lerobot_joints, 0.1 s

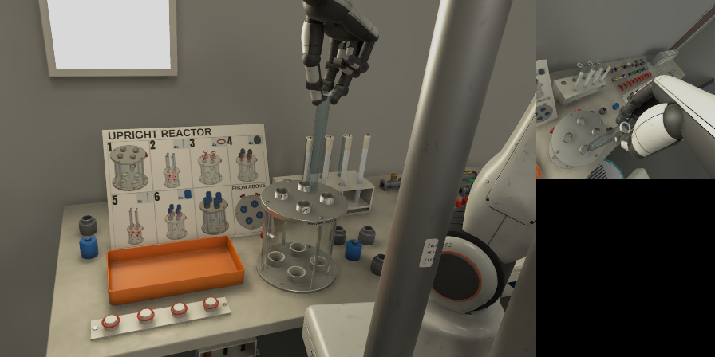R joints -44 -20 108 -76 117 55, 394 135 444, 1 0 -100, 61 -79 0, 13, tips 21 50 176, 33 83 178, 8 85 178, -15 61 80, -31 59 73. Torso joints 494. Base. Camera -405 374 642, 89 -16 -42, -15 -99 7
{"j1.pos": -43.9, "j2.pos": -19.8, "j3.pos": 107.6, "j4.pos": -76.3, "j5.pos": 117.1, "j6.pos": 54.8, "grip.pos": 10, "thumb_x.pos": 21.1, "thumb_y.pos": 49.6, "thumb_z.pos": 176.2, "index_x.pos": 33.3, "index_y.pos": 83.4, "index_z.pos": 177.9, "middle_x.pos": 8.0, "middle_y.pos": 84.9, "middle_z.pos": 178.0, "ring_x.pos": -14.7, "ring_y.pos": 61.0, "ring_z.pos": 79.7, "little_x.pos": -31.4, "little_y.pos": 59.5, "little_z.pos": 72.5, "t1.pos": 493.9, "forward.pos": 0.0, "left.pos": 0.0, "turn_left.pos": 0.0}

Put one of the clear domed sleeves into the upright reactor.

{"j1.pos": -44.1, "j2.pos": -19.3, "j3.pos": 108.3, "j4.pos": -75.6, "j5.pos": 116.0, "j6.pos": 56.3, "grip.pos": 0, "thumb_x.pos": 24.3, "thumb_y.pos": 77.7, "thumb_z.pos": 165.8, "index_x.pos": 30.6, "index_y.pos": 69.2, "index_z.pos": 172.9, "middle_x.pos": 7.6, "middle_y.pos": 70.3, "middle_z.pos": 171.8, "ring_x.pos": -15.1, "ring_y.pos": 61.5, "ring_z.pos": 79.3, "little_x.pos": -30.7, "little_y.pos": 59.4, "little_z.pos": 72.5, "t1.pos": 493.9, "forward.pos": 0.0, "left.pos": 0.0, "turn_left.pos": 0.0}
